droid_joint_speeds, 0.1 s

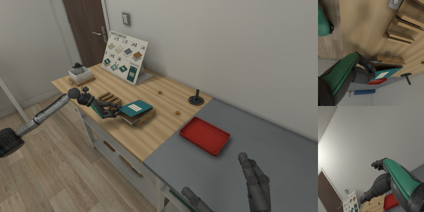R joints 20 31 63 122 97 -63 44, 401 -453 349, 62 78 11, 68 -60 42, 96, tips 15 -12 123, 21 106 124, 4 106 125, -13 107 122, -28 104 102. L joints 67 25 -34 75 76 -70 160, 711 69 74, 62 -78 -5, 22 11 97, 0, tips 15 -40 124, 24 -52 125, 6 -54 125, -10 -43 56, -22 -42 51. Torso joints 168. Base. Camera 219 -438 638, 68 37 -63, 48 -88 -1

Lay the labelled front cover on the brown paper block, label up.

[0.00, 0.00, -0.01, 0.00, 0.00, 0.00, 0.00, 0.00, 0.000, 0.000, 0.000, 0.000, 0.000, 0.000, 0.000, 0.000, 0.000, 0.000, 0.000, 0.000, 0.000, 0.000, 0.000, 0.00, -0.01, 0.00, -0.05, 0.00, 0.01, -0.04, 1.00, 0.000, 0.000, 0.000, 0.000, 0.000, 0.000, 0.000, 0.000, 0.000, 0.000, 0.000, 0.000, 0.000, 0.000, 0.000, 0.000, 0.000, 0.000, 0.00]
